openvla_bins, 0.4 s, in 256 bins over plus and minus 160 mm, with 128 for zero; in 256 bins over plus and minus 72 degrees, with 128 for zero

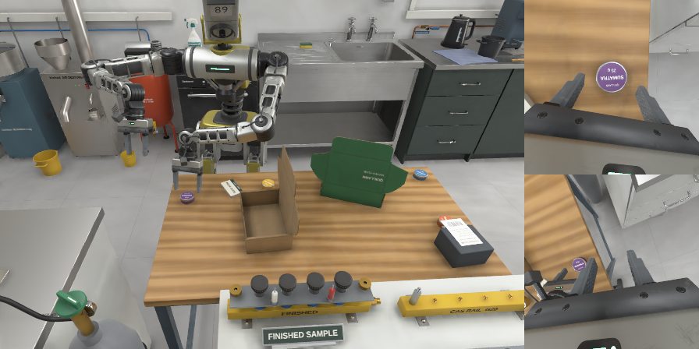R -451 -81 1175, -4 96 28, -99 -7 8, 50. L -298 54 1300, -8 95 29, -98 -12 15, 84. Base. Camera 883, 1 -80 -61

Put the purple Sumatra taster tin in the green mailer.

128 128 128 128 128 128 115 126 151 135 128 128 128 195 128 128 128
